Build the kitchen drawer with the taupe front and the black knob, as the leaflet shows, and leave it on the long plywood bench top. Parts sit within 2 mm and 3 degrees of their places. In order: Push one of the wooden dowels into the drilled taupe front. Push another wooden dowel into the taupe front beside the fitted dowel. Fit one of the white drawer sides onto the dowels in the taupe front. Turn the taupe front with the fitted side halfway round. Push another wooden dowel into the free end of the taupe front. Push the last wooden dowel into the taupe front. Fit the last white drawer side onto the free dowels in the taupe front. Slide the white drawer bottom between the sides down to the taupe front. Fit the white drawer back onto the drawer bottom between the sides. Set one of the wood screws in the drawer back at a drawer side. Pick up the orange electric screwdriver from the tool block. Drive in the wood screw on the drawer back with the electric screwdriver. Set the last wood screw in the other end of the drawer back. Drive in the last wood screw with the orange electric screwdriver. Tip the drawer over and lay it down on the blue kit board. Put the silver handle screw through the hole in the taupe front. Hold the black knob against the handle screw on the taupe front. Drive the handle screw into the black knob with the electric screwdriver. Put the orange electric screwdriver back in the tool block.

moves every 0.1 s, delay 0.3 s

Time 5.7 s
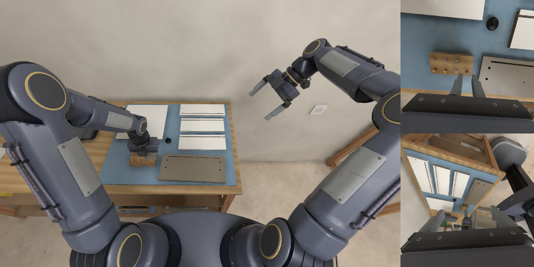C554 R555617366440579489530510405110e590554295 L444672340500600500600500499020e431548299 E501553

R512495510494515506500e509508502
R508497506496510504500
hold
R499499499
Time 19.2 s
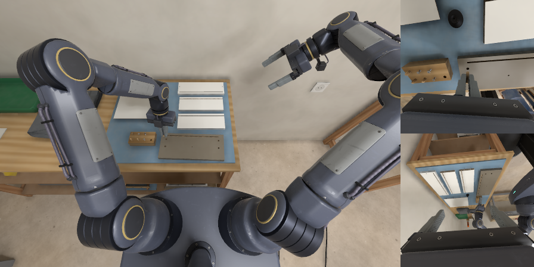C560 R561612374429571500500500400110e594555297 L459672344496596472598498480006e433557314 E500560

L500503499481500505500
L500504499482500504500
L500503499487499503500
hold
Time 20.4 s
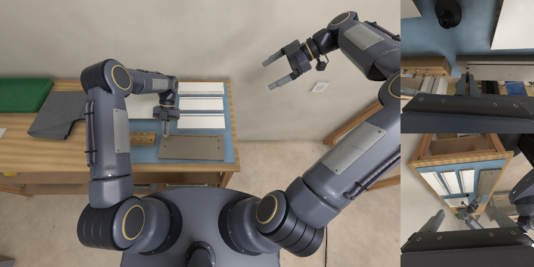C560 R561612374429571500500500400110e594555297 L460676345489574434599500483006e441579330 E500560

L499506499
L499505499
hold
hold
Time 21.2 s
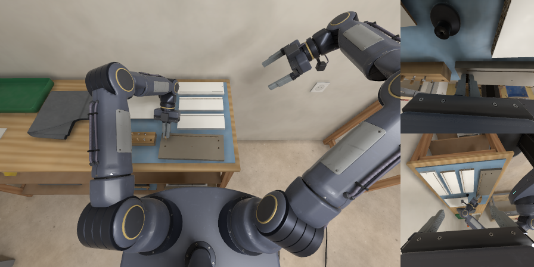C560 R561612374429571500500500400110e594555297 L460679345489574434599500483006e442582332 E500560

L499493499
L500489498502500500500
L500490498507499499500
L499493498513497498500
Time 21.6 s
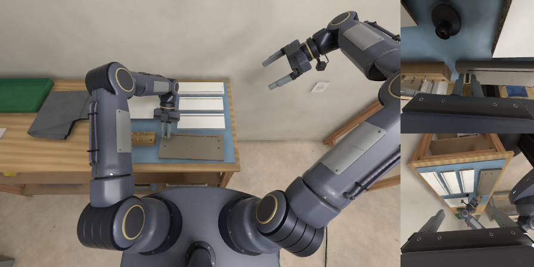C560 R561612374429571500500500400110e594555297 L459679345489574434599500483016e442582331 E500560

L499494498516496498500
L499495498516496499497
L500496499517496499500
L500497499517496499500
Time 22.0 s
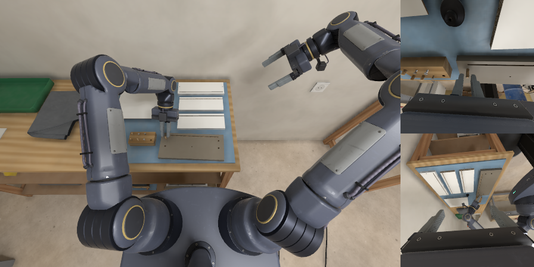C560 R561612374429571500500500400110e594555297 L459675345492582444599500486016e440574327 E500560

L499497498516496499500
L499497498516497498500
L499498499517497498500
L499499499516496499500
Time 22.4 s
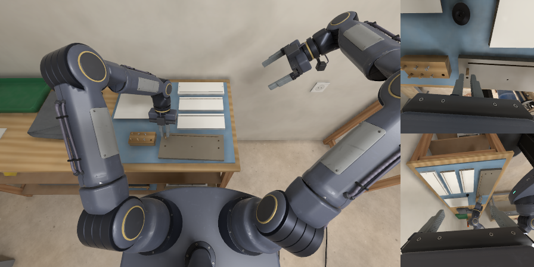C560 R561612374429571500500500400110e594555297 L460674345496594465600502492013e436562319 E500560

L500499499516496499500
L500500498515497499500
L500500498510498499500
hold
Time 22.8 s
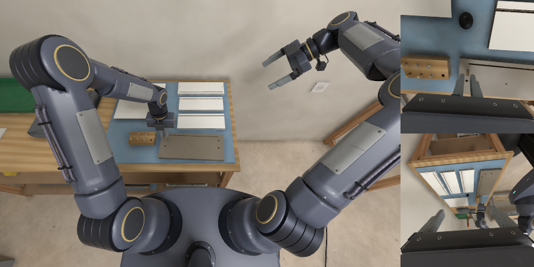C560 R561612374429571500500500400110e594555297 L459673344499599488600501498013e435554311 E500560

hold
hold
L499499499500500500487
hold
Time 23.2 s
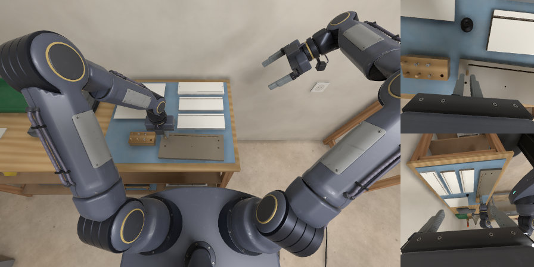C560 R561612374429571500500500400110e594555297 L459673344500600500600500500013e436549307 E500560

hold
hold
hold
hold
L499502499e497503504
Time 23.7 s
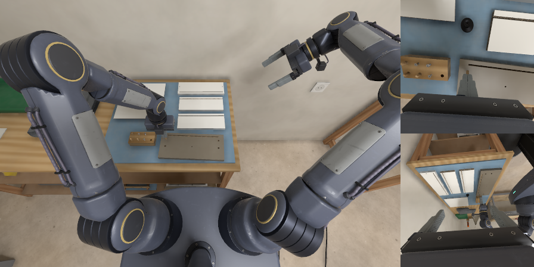C560 R561612374429571500500500400110e594555297 L459673344500600500600500500000e436549307 E500560

L499507499e498506507
L500511499
L500512499
L500512499
L500515499
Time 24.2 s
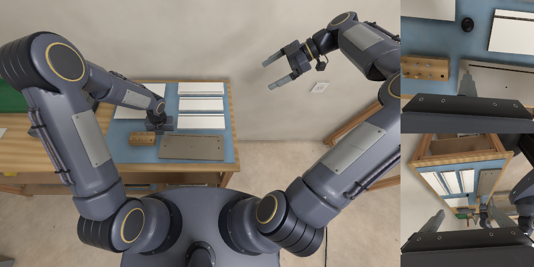C560 R561612374429571500500500400110e594555297 L459675344500600500600500500000e436551308 E500560

L500515498
hold
hold
hold
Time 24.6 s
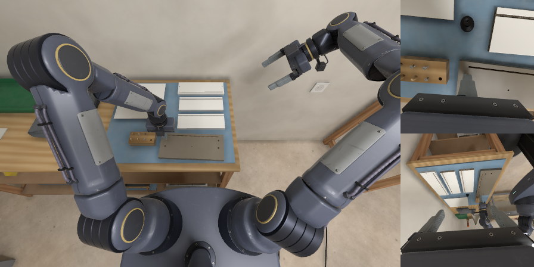C560 R561612374429571500500500400110e594555298 L459678345500600501600500500000e437552311 E500560

hold
L499505498
L498496497499500500521
L489484497
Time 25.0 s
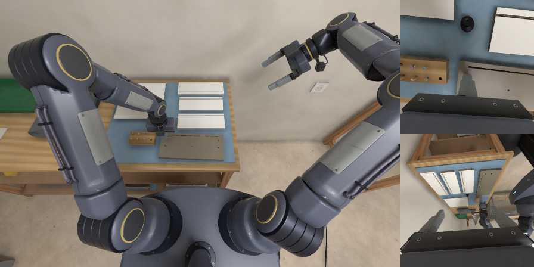C560 R561612374429571500500500400110e594556298 L459677345500600501600500500000e437552311 E500560

L477475496
L461478495
L451486494
L445490494
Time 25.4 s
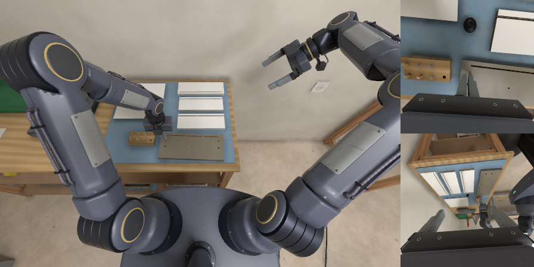C560 R561612374429571500500500400110e594555297 L456673344499600500600501500010e435550307 E500560

L447492494
L462500496
L478508498
L492509499
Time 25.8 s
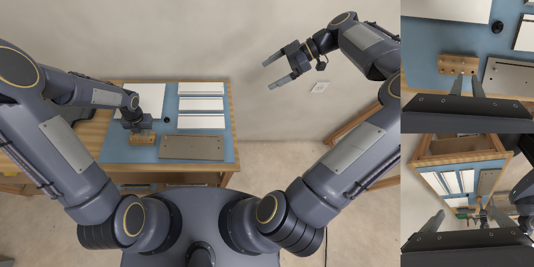C560 R561612374429571500500500400110e594555297 L436667342500600500600500500021e423546297 E500560

hold
hold
hold
hold
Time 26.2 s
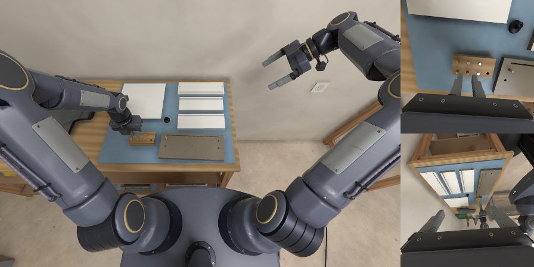C560 R561612374429571500500500400110e594555297 L427670341500600500600500500021e418547296 E500560

L501509499
L501518499
L501519499
L500514499
L500508499
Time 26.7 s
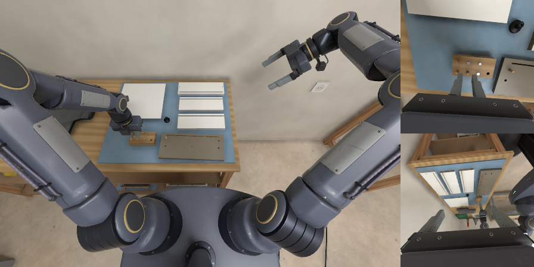C560 R561612374429571500500500400110e594555297 L428671341500600500600500500021e419548297 E500560

hold
hold
L500499499500500499479
hold
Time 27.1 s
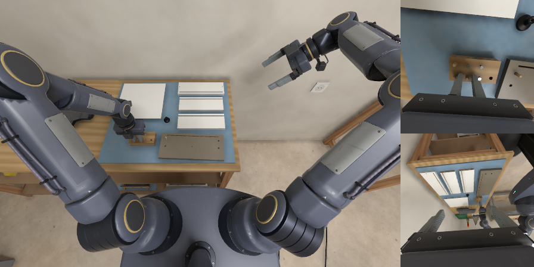C560 R561612374429571500500500400110e594555297 L428678341500600500600500500021e419551302 E500560

hold
hold
hold
hold
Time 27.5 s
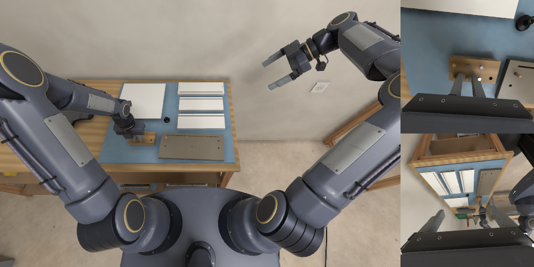C560 R561612374429571500500500400110e594555297 L428677341500600500600500500021e418552302 E500560

hold
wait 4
L500483499
L502469498
L515474496
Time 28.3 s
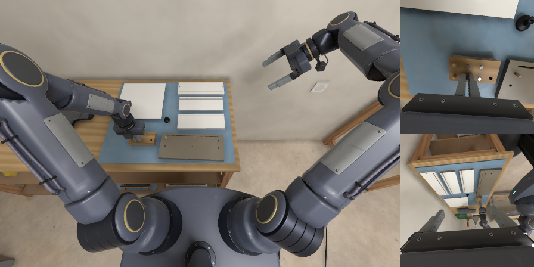C560 R561612374429571500500500400110e594555297 L428677341500600500600500500006e418552302 E500560

L531487493
L542497491
L545502490
L547504489500500500500
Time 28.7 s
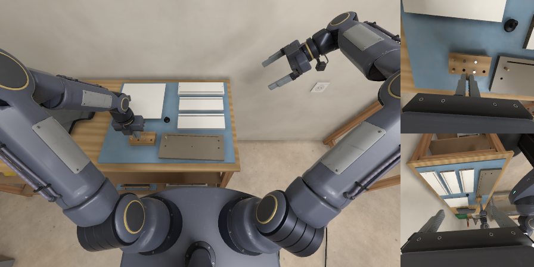C560 R561612374429571500500500400110e595555297 L432668340500600500600500500006e420547296 E500560

L545505490
L533509492
L519511495
L508508497
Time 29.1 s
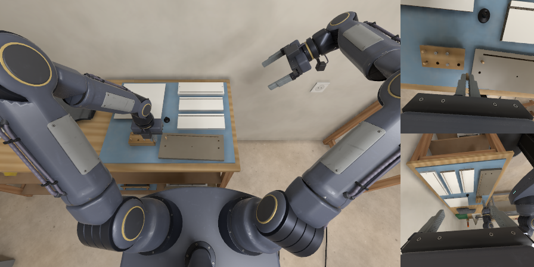C560 R561612374429571500500500400110e594555297 L452669336500600500600500500006e429545298 E500560

hold
L500500499
hold
hold
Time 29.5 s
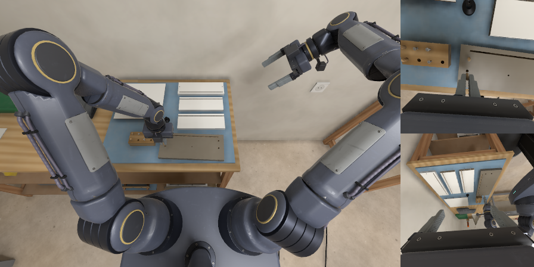C560 R561612374429571500500500400110e594555297 L459673335500600500600500500006e436546303 E500560

L500505500e499505506
L500511501e501508511
L499511501e503508510
L499507500e503505506
L500507499e503505506
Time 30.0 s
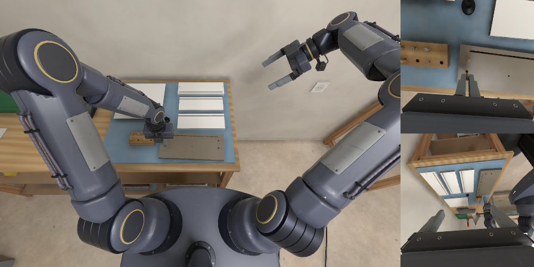C560 R561612374429571500500500400110e594555297 L460674335500600500600500500006e436547304 E500560

L500508499e503505507
hold
hold
hold
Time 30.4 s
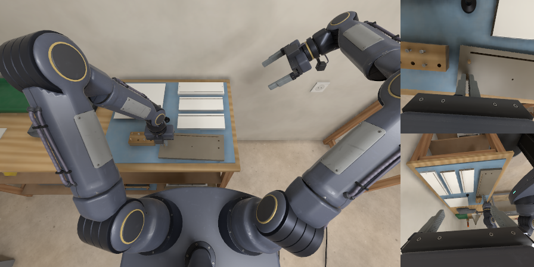C560 R561612374429571500500500400110e594555297 L459678336500600500600500500006e437549307 E500560

hold
L499500499
L499500499500500500510
L499500499500500500508
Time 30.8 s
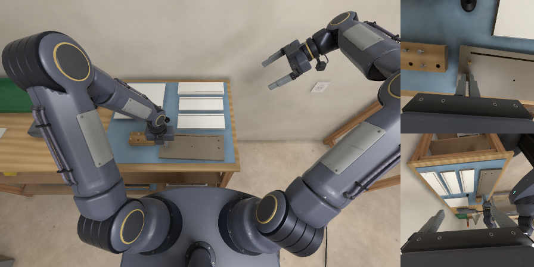C560 R561612374429571500500500400110e594555297 L460679335500600500600500500006e438550308 E500560

hold
hold
L500498499
L500490499
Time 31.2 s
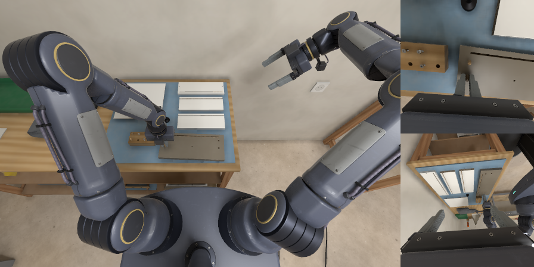C560 R561612374429571500500500400110e594555297 L459679335500600500600500500015e438550308 E500560

L500484499
L499488498
L499495499
hold
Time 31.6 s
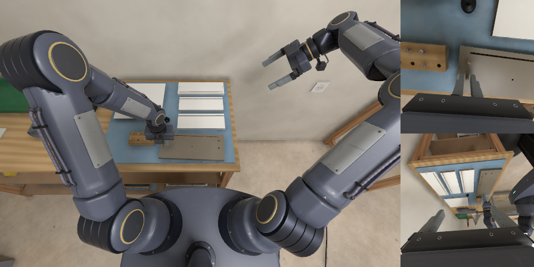C560 R561612374429571500500500400110e594555297 L459677335500600500600500500014e437549307 E500560

hold
L500500499
L500500499500500500486
hold
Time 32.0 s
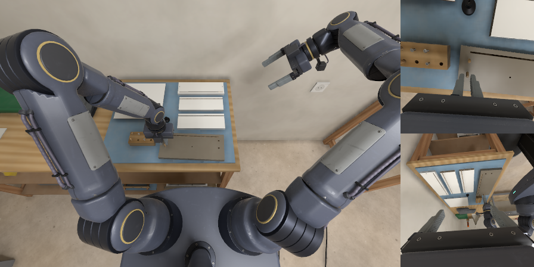C560 R561612374429571500500500400110e594555297 L459675335500600500600500500014e436547305 E500560

hold
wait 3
L499502499
L499505499
L500508499
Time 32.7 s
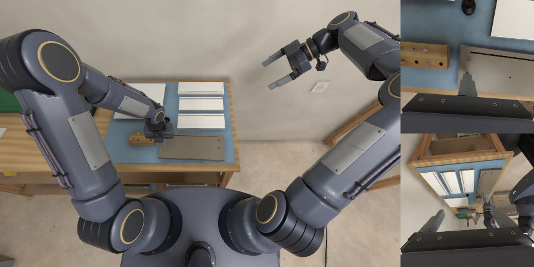C560 R561612374429571500500500400110e594555297 L459675335500600500600500500000e436548305 E500560

L500509499
L500512499
L500514499
L500514499
